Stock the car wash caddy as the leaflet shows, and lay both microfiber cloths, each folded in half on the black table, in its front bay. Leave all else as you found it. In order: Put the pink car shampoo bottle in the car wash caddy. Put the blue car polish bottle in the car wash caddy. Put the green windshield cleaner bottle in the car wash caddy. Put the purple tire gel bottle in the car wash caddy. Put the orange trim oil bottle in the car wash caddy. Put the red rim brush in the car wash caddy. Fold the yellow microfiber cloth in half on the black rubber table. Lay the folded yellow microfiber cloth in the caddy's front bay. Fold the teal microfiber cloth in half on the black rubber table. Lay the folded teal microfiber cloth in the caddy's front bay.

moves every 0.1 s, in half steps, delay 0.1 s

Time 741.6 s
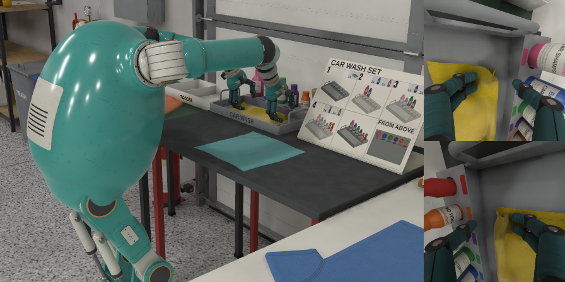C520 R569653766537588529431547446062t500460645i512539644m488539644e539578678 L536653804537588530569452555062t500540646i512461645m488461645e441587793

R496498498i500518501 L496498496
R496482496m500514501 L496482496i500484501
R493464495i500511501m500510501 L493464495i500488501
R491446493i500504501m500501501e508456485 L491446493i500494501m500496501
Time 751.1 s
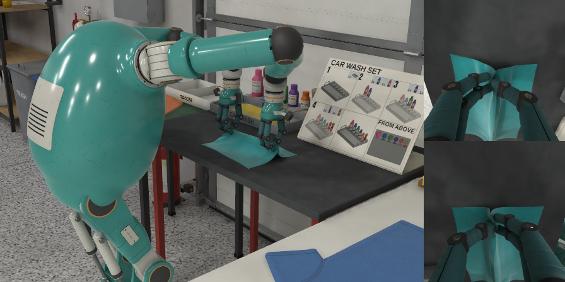C520 R549649671499600499421498439000t500493644i512506646m488507645e547559603 L517649711498600499579502562000t500503644i512486645m488491647e469583767

hold
hold
R500500500 L500500500
R498496498 L498496498
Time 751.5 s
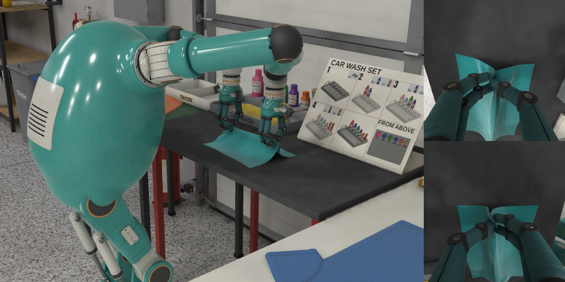C520 R549649671498600499421498439000t500493644i512506646m488507645e547559603 L517648711498600499579502562000t500503644i512486645m488491647e469583767

R489480493498500502500 L491480493498500502500
R480460486496500504500 L482462486496500504500
R473442479495498507500 L473444477495500507500
R467434474493498509500 L466432472495500507500
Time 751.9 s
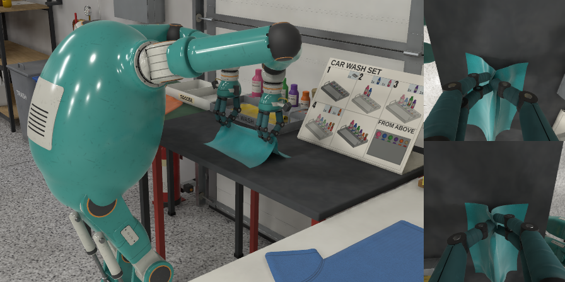C520 R545640668495600497421494438000t500493644i512506646m488507645e545556599 L514641708495600496578506562000t500503644i512486645m488491647e469580768

R465430474493500509500 L465428472493500509500
R469434477493500509500 L469434475493500509500
R485456490493500507500 L487458489495500507500
R504484504495500507500 L504484504496500504500
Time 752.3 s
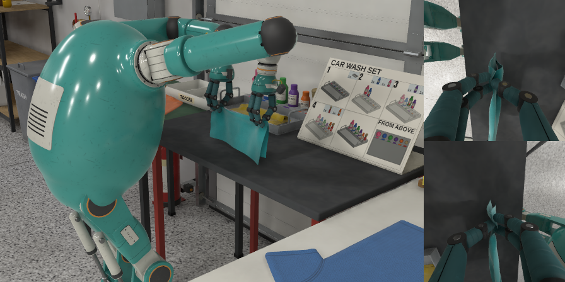C520 R539627663490599492422487439000t500493644i512506646m488507645e542552595 L508627703491599492578512561000t500503644i512486645m488491647e469574768

R522510518 L520510518498500504500
R531528525 L531528525
R535540528500500498500 L535540528502500498500
R537544528504500496500e516510534 L538544530504500496500
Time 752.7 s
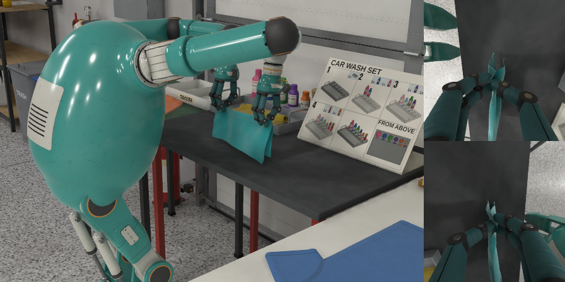C520 R545632668489599491422485439000t500493644i512506646m488507645e545554601 L513632708489599492578514561000t500503644i512486645m488491647e469576768

R538548530505500493500 L538548530504500496500
R538550532 L538550530504500496500
R540550530504500496500 L540548530503500494500
R540548530504500496500 L540550532504500496500
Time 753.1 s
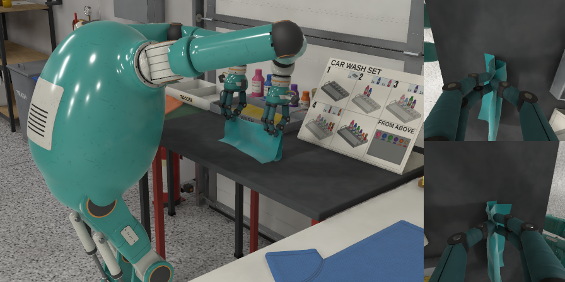C520 R553643675492599493422489439000t500493644i512506646m488507645e549558608 L522643714492600494578510562000t500503644i512486645m488491647e469581766

R537548528504500496500 L538548530504500496500
R535546528504500496500 L535546528
R533540526 L531540527502500496500
R529534523502500498500 L529534523
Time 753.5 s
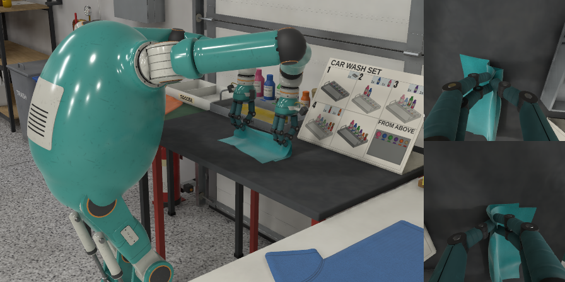C520 R561653681494600495422492438000t500493644i512506646m488507645e552564616 L530653721495600496578507562000t500503644i512486645m488491647e470586764

R524524519502500498500 L524522519502500498500
R520514516 L520514518
R511506511 L513508511
R504502504
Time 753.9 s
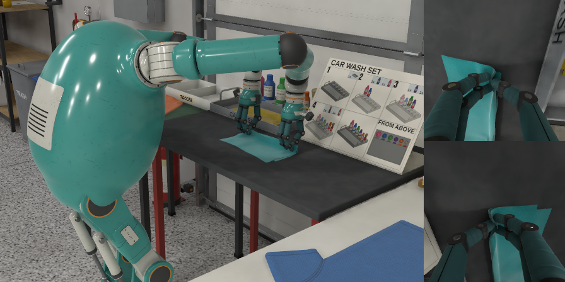C520 R565656684495600496422493438000t500493644i512506646m488507645e553566620 L534656724495600496579506562000t500503644i512486645m488491647e472588761

hold
hold
R500504500505500493500e497490492 L502498502
R502508502511500487500t500499500i500501500m500503500 L505498505t500502499i500498500m500501498
R504506502510500485500t500487501i500513501m500513501 L507498505t500516501i500491501m500490500
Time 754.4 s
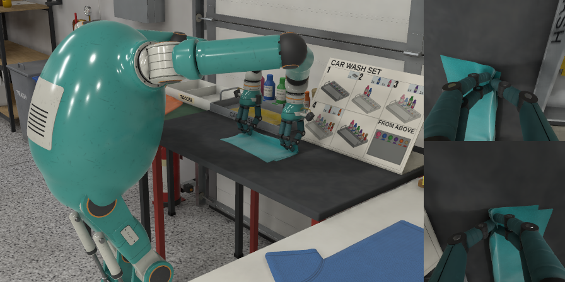C520 R566657684498600499421498438000t500493644i512506646m488507645e552565619 L535656724496600496578506562000t500503644i512486645m488491647e472587761

R504506504511500487500t500479502i500521501m500520501 L506500503t500524502i500487502m500482500
R509502507511500487500t500481501i500520501m500518501 L507496505t500523502m500482501
R509500507511500489500 L507496505
R509498509507500493500i500508500 L507496505i500497500
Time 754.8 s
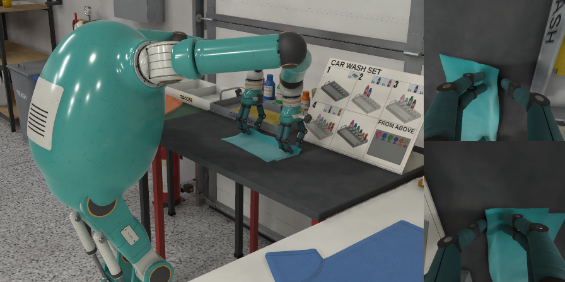C520 R568658686509599507422511438033t500474645i512523646m488525646e552565615 L536656726495600496578506562034t500526646i512474647m488475647e472587760

R511500509t500498500i500506500m500503500 L506498503i500498500
R513500511i500505500m500502500 L507498505
R513500511m500501500 L507496505
R511494509 L504492504
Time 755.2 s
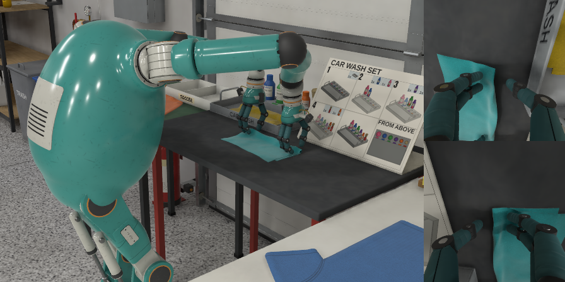C520 R570657688511599509422514439042t500471645i512531646m488529647e552565617 L537655727495600496578506562040t500529646i512472647m488472647e472587759

R507484505i500499500m500499500 L502486500
R502468502 L500474500
R498456498498500500500i500497500 L498466500
R493450495493500507500 L498462498
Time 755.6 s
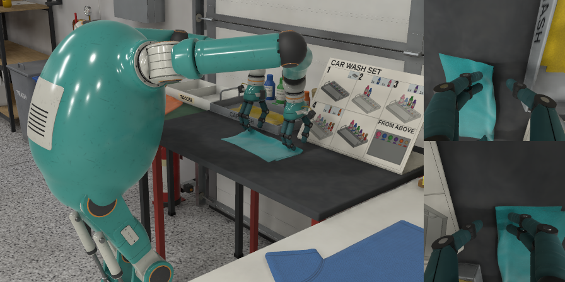C520 R571652689511599508422514439041t500471645i512531646m488528647e552563616 L538651727496600496578506562040t500529646i512472647m488472647e473584760

R489454491489500513500 L498460498
R489464491490500515500 L498464500
R491474493489500513500 L498474498
R496484498 L500486498
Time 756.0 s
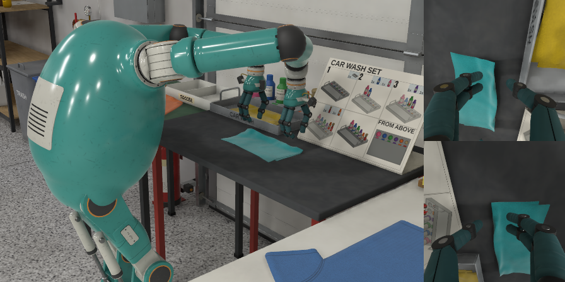C520 R569643687502600502421502438040t500471645i512529646m488528647e551560617 L537643727496600496578506562040t500529646i512472647m488472647e472580761

R498494500498500502500
L500500500
hold
R500504498500500498500e498492498
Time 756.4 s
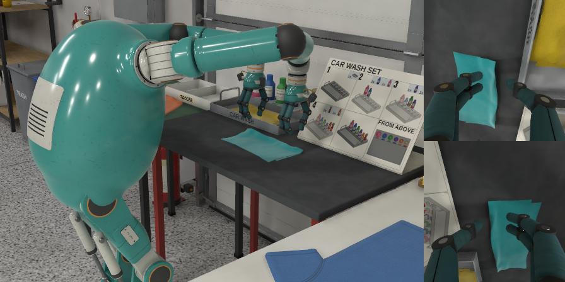C520 R568642687500600500421500438040t500471645i512528646m488528647e551560617 L537642726496600496578506562040t500529646i512472647m488472647e472579761

R493516495507500491500
R487528491514502482500
R482538486518502478500
R483534490517502476500
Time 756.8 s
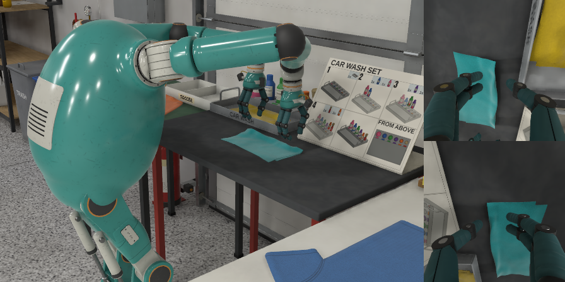C520 R566647685511599508422514439040t500471645i512528646m488528646e550560611 L537642726495600496578506562040t500529646i512472647m488472647e472579761

R487538493512502484500
R492542497505500495500
R496534498
R500522500
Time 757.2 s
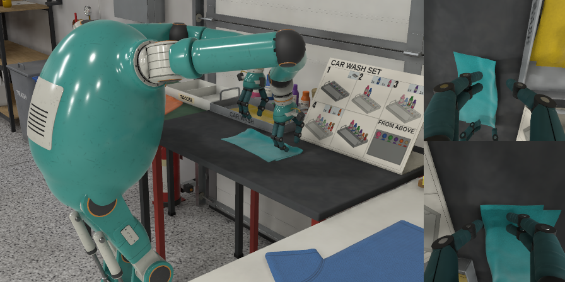C520 R564655684518597513423522441040t500471645i512528646m488528647e550563609 L537642726495600496578506562040t500529646i512472647m488472647e472579761

R502512502
R504506502
R509504505
R513504509
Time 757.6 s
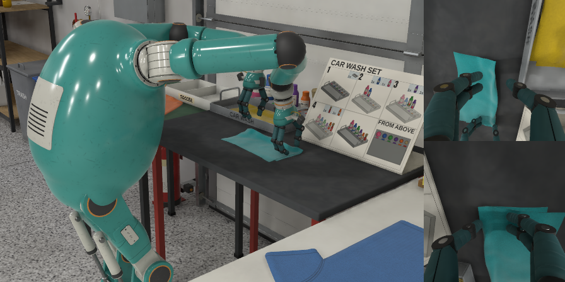C520 R565657685518597513423522441040t500471645i512528646m488528646e551564610 L537642726496600496578506562040t500529646i512472647m488472647e472579761

R515502510
R518502512i500499501
R516502512
R513502511
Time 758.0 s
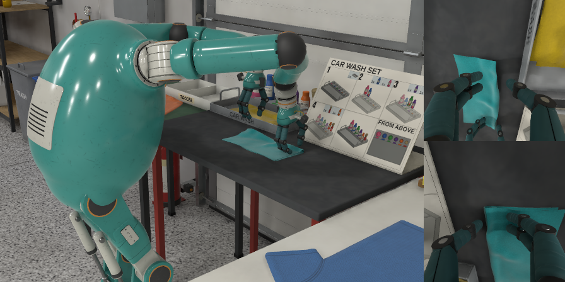C520 R568657687517598513422522441040t500471645i512528646m488528646e551565613 L537642726496600496578506562040t500529646i512472647m488472647e472579761

R511498507
R506492501500500500500
R502484500495500507500
R500478498489500513500e502484516
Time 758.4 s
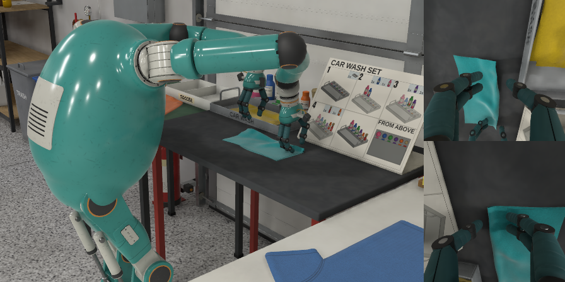C520 R569655688515598512422519440040t500471645i512528647m488528646e551564614 L537642726495600496578506562040t500529646i512472647m488472647e472579761

R498470498484500520500
R498466498483500524500
R498470500484500520500
R498482498489500513500
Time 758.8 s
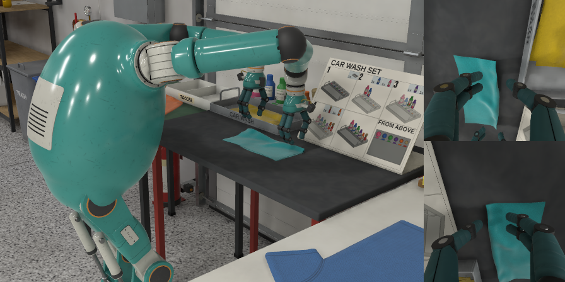C520 R569649687501600500420500439040t500471645i512528647m488528646e552562619 L537641726496600496578506562040t500529646i512472647m488472647e473580761

R498490500495500507500
hold
hold
hold
R500512498498496502500 L493518495500496500500
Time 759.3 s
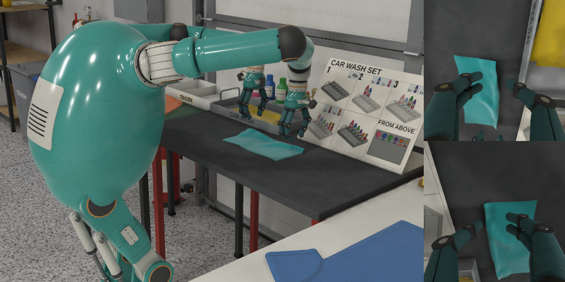C520 R568647687498600498421497439040t500471645i512528647m488528646e552562620 L537642726496600496578506562040t500529646i512472647m488472647e473580761

R498524498498490502500 L487534491500494500500
R496528498498488502500 L485546490500492500500
R498526498500488502500 L484548488500490500500
R498524498500492500500 L487540489500492500500
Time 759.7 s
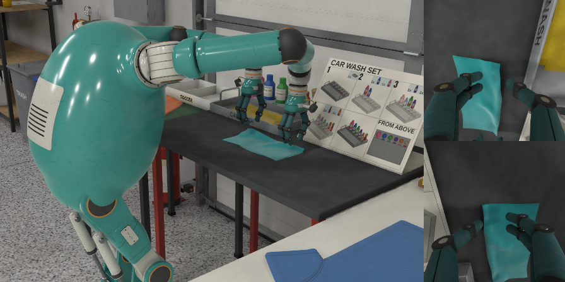C520 R568652686496600496425495434040t500471645i512528647m488528646e553565621 L535649725496600496575506566040t500529646i512472647m488472647e471585762

R500520498500496500500 L491528493500494498500
R500520498 L494524499
R500520500 L496524500
R500518500 L500522498
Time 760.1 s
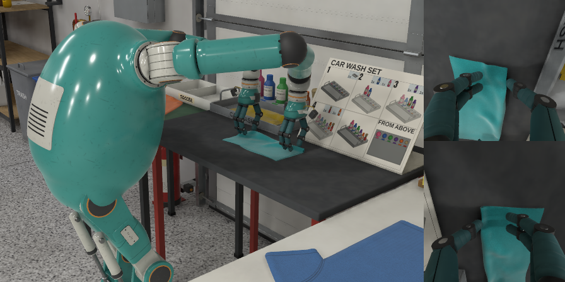C520 R568657686496600496427494432040t500471645i512528647m488528646e553567622 L533656723497600496573505568040t500530646i512472647m488472647e471588763

R500516500 L500520498
hold
R498508498i500500499
L500508500500500502500
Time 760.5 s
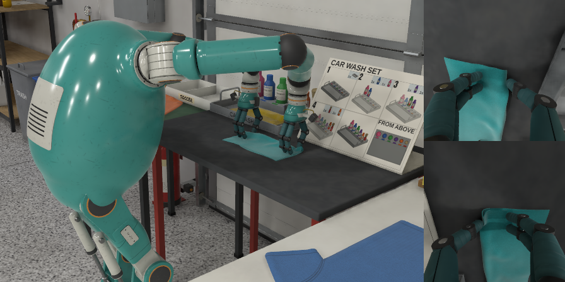C520 R568658686496600497427495432040t500471645i512528647m488528646e553567622 L533658723497600496573505568040t500529646i512472647m488472647e471589763

hold
Rt500499501
Rt500503501i500497500m500496500 Lt500496500i500504500m500505500
R498506496t500511500i500489500m500488500 L498506498t500488500i500512500m500513500
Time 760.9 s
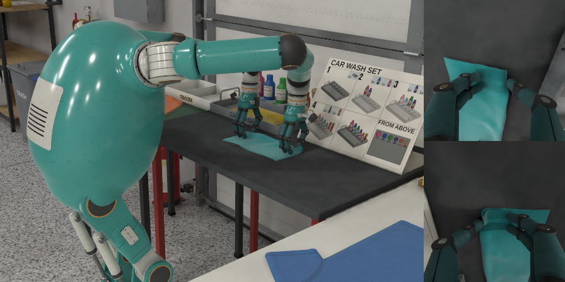C520 R568658686497600497427496432039t500471645i512528646m488527646e553567622 L533658723497600497573504569040t500529645i512472647m488473647e471589762

R493506495t500511500 L495506495
R491508493t500512500i500489500m500488500e500496502 L493506493t500487500i500513500m500513500
R491508491t500513500i500490500m500495500 L493508493t500488499i500511499m500506499
R491508491t500509499i500496500m500495500 L493508495t500494499i500506499m500505499
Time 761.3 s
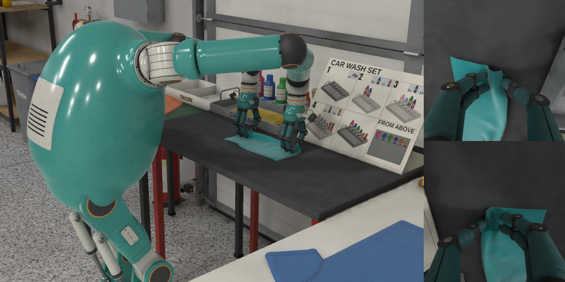C520 R567658686497600498427496432019t500479647i512516646m488515647e553566622 L532658722497600497573505569017t500519646i512483647m488487647e471589763

R491508489t500508499i500495500m500496500 L493508495t500493499i500506499
R491510489t500507497i500497499m500496499 L495506495t500494498i500504499m500504499
R491508489t500517493i500490496m500490496 L493506493t500485494i500511496m500511496
R491508489t500526488i500484493m500484493 L493506493t500477489i500517493m500517493
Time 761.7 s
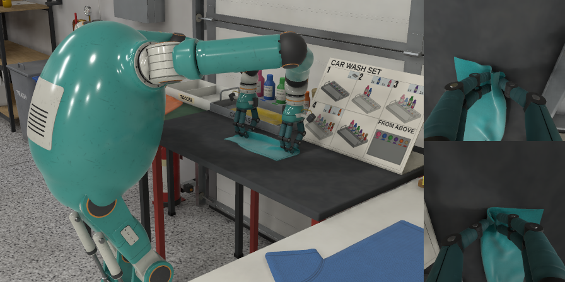C520 R566658685497600497427496432007t500486645i512510645m488510646e553566621 L531658721496600497573505568005t500512644i512489645m488491645e471589763

R493506491m500486493 L493504495t500481490i500514494
R493504493t500516492m500490495 L493504495t500485493i500510496m500511496
R493504493t500514493i500490496m500491496 L493504495t500487494i500508497m500509496
R495504493t500513494i500492497m500492497 Lt500489495i500507498m500508497
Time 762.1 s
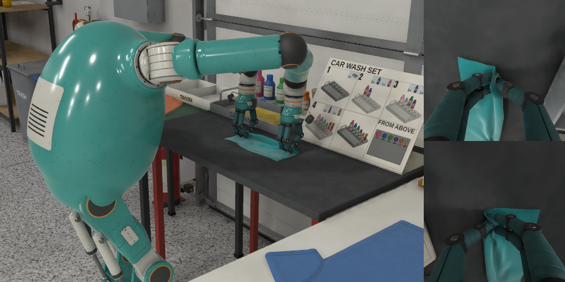C520 R565659684496600497427495432000t500490643i512507644m488506644e553566620 L530659720497600497573505569000t500510644i512492644m488494645e470589763

Rt500512495i500493498m500493498 Lt500490495i500506498m500507497
Rt500511495m500494498 Lt500491496i500505498m500506497
Ri500494498 L498504498t500492497i500504499m500505498
Rt500510496m500495498
Rt500509497i500495499m500496499 Lt500493497i500503499
Rt500508497i500496499m500497499
Rt500507497 Lt500493498m500504499
Rt500506498i500497499m500497499 Lt500494498i500502500
R498502496502500498500 L498502498502500498500
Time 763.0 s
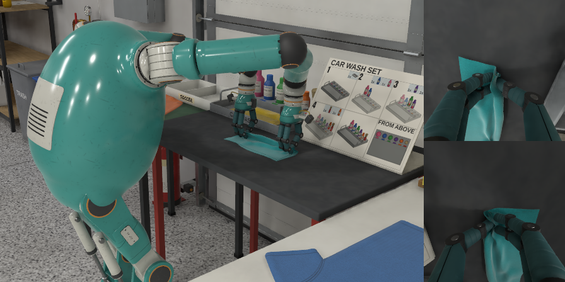C520 R564659684496600497427495432000t500490644i512507645m488507645e553566620 L530658720497600497573505569001t500511644i512492645m488494645e470589763

R498500496504500496500 L498500498504500496500i500503499
R498498496t500507497 L498498498504500498500
R500496496 L498494500t500493497
R500492498 L500490500
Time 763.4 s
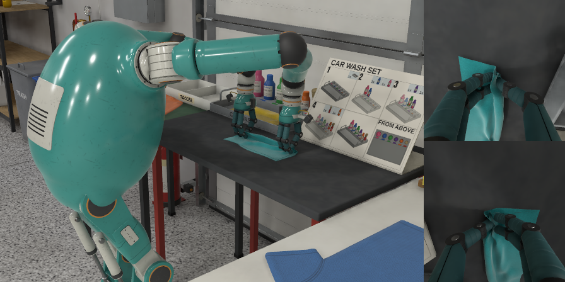C520 R564658683498600499427498432000t500490644i512507645m488507645e552565618 L530658720499600499573502568001t500511644i512492645m488494645e470588764

R500486500 L500484500
R500476500 L500478500
R500470500 L500470500
R500466500 L500466500
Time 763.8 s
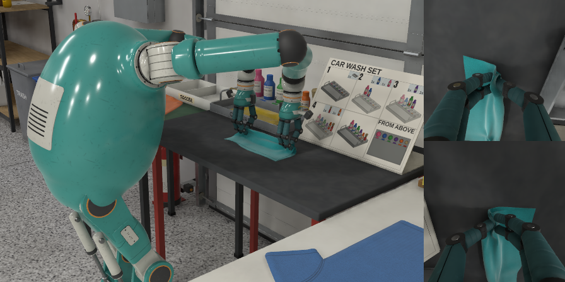C520 R564653683498600499427498432000t500491644i512507645m488507645e552563617 L530653720499600499573502569001t500510644i512492645m488494645e470586764

R500466500 L500466500
R500480500 L500480500
L500494500
hold
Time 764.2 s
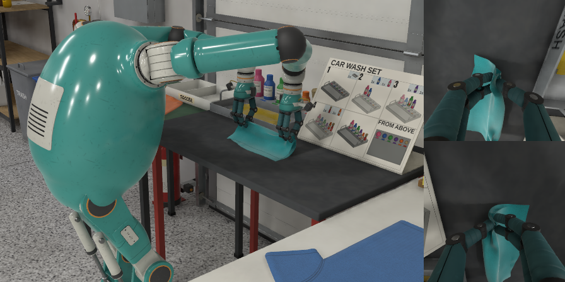C520 R564648683498600499427498432000t500491644i512507645m488507645e551562616 L530648720498600499573502569001t500510644i512492645m488494645e470583765

hold
hold
R498478500 L498478498
R496454498500500498500e493474491 L496452498
R493432505e491466491 L493432505500502498500
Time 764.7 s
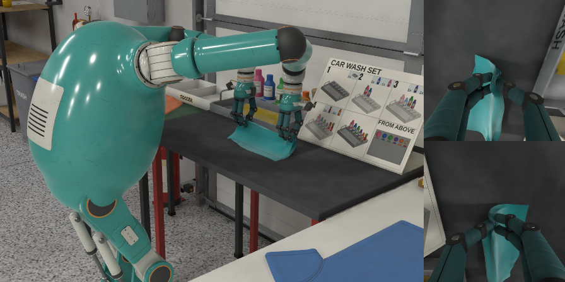C520 R564645683498600499427498432000t500491644i512507645m488507645e551559614 L530645720499600499573502569001t500510644i512492645m488494645e470580765

R488426516e494472499 L488428516
R481438541502502498500e498476518 L485438542502502498500
R477454565505504495500e502482538 L482454569505502495500
R475470581505504493500e505486562 L480472585505504493500
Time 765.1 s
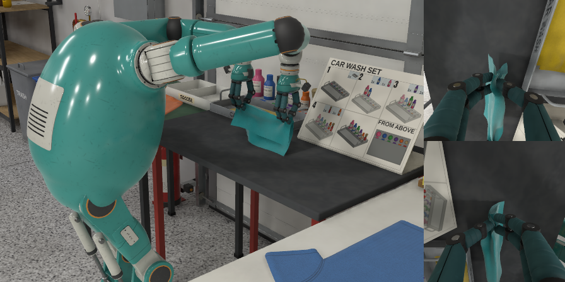C520 R561631689501600500426501432000t500491644i512507645m488507645e550553618 L527630726501600500574499567001t500510644i512492645m488494645e465572773

R474486588505504493500 L478488591505504495500
R476490591505502493500 L479490595505504495500
R477488593505502493500 L481488595505504495500
R474488592505504493500e493492579 L481490595505504495500
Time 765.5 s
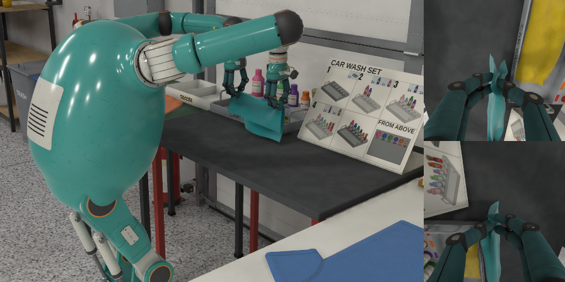C520 R555627709506600504425507434000t500491644i512507645m488507645e551553635 L522627746506600504576493565001t500510644i512492645m488494645e454570785

R474488592507504493500 L479490595505502493500
R474488592507504493500 L479490595505502493500
R476492591507504493500 L481492593507504493500
R484498584507504493500 L486496586507504493500
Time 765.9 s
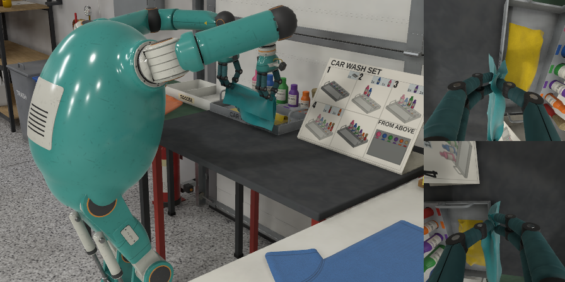C520 R550625729511599508423513437000t500491644i512507645m488507645e548553653 L518625767510599508577487563001t500510644i512492645m488494645e442569793

R495508575509502491500e481506563 L495504579507502491500
R513526559509500489500e485512548 L513524563509502491500
R529542543507500491500 L530542547509500491500
R540550534509500491500 L538550536509500491500
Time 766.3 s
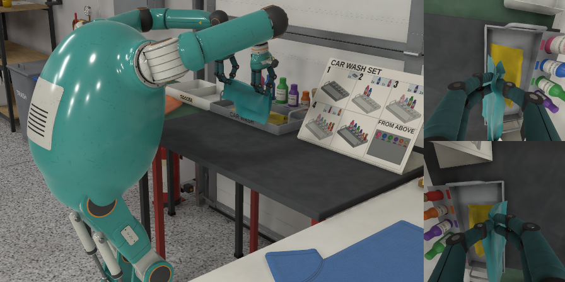C520 R550628744517598513424522439000t500491644i512507645m488507645e545556664 L519628783517598513577479560001t500510644i512492645m488494645e438572796

R540552530509500489500 L540552530509500491500
R538550530509500489500 L538550530509500489500
R537550528509500489500 L536550530509500489500
R533544526507500491500 L533546526507500491500
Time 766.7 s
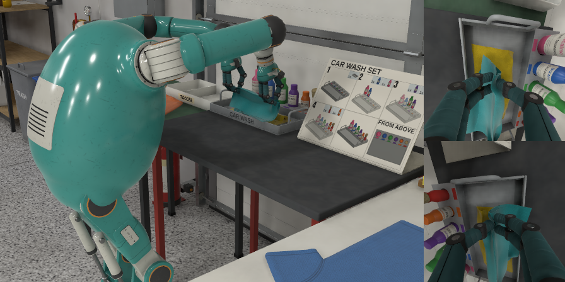C520 R559639751524595519426531441000t500491644i512507645m488507645e544564668 L528639790524595519575470559001t500510644i512492645m488494645e441578794

R531538523507500493500 L531540523505500491500
R527534521505500493500 L527534521505500493500
R524532519503500494500 L524532519505500495500
R524530519504500496500 L524530519504500496500
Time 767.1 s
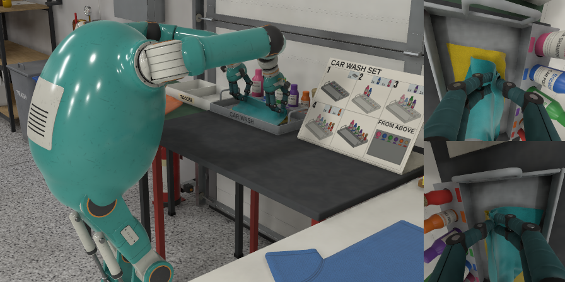C520 R565647756529593523427537442000t500491644i512507645m488507645e543571672 L535647795529593523573464557001t500510644i512492645m488494645e445583791

R524530519504500496500e488520520 L524530519504500496500
R522526518504500496500 L522528518504500496500
R518522514504500496500 L518522516504500496500
R511514507 L511512509
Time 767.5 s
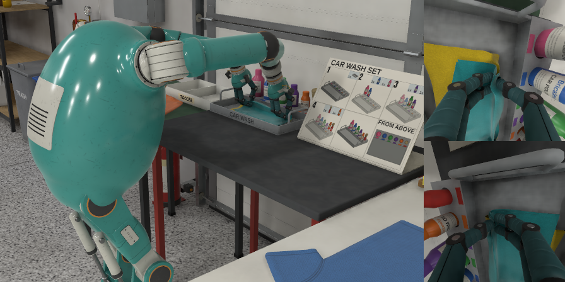C520 R571653760532592525428540443000t500491644i512507645m488507645e540576676 L540654799531592525572460557001t500510644i512492645m488494645e448587789

hold
hold
R500500500
hold
hold
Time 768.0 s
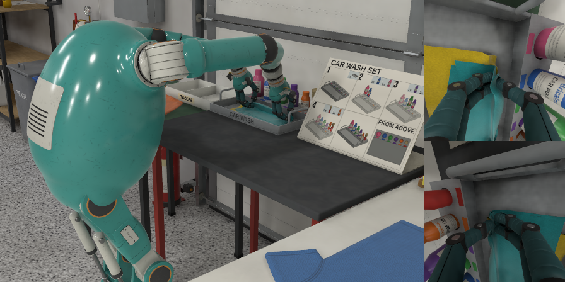C520 R572655761533591525429541443000t500491644i512507645m488507645e540576676 L541655800532591525572459556001t500510644i512492645m488494645e448588788

L496502496
L489502491
L484504488
L482502488
L484502488
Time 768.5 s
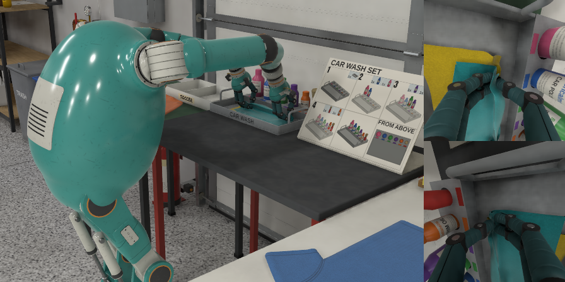C520 R571655761533591525429541443000t500491644i512507645m488507645e540576676 L538655798532591525572459556001t500510644i512492645m488494645e446588790

L489500489
L493500495
hold
hold
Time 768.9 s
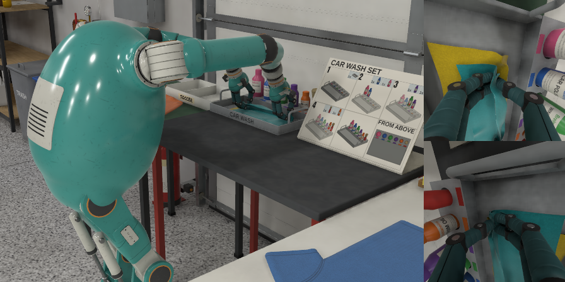C520 R571655761533591525429541443000t500491644i512507645m488507645e540576676 L536655796532591525572459556001t500510644i512492645m488494645e444587791

R502502502t500505498 L502496502t500494498i500502499
R502504502t500495501i500507501m500508502 L507490505t500504500i500493501m500493501
R502504502t500475503i500526503m500526503 L509488507t500524502i500474503m500474503
Rt500463502i500537502m500538502 L509490507t500533502i500466502m500467502
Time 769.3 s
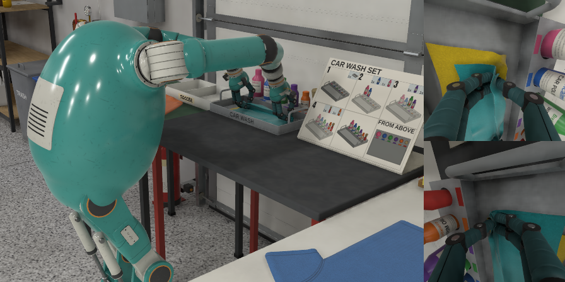C520 R572655761533591525429541443013t500485645i512515647m488514647e540577677 L537654797532591525572459556013t500516645i512484646m488487647e445587791

R500498502i500530501m500531501 L509490505t500532501m500466500
R498504500t500480498i500529498m500532498 L509492505t500521499i500480499m500477499
R498510498i500526497m500529497 L509494507t500510499i500486499
R496510498i500525497m500528497 L509494507i500489498m500493499
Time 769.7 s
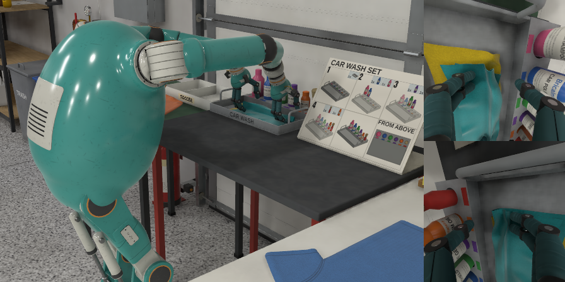C520 R573653762533591526429542444069t500452645i512540646m488538646e540576677 L539652799532591525572459556076t500548646i512455647m488455647e447586790

R496512498t500498500i500523497m500526497 L509494507i500491498
R496512498i500519498m500523498 L509492507
R496506498i500517498m500521498 L509490507i500497500m500500499
R496498498i500515499m500519499 L507486505i500502501m500501500
